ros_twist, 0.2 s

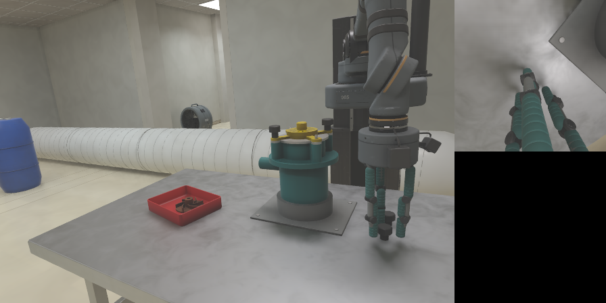R 584 139 788, -1 0 -100, -15 -99 0, 41. Camera 1204 192 1104, -81 -54 -23, -54 84 -9

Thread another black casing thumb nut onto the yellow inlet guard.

twist: {linear: {x: 0.000, y: 0.000, z: 0.000}, angular: {x: 0.00, y: 0.00, z: 0.00}}
gripper: {position: 0.016}
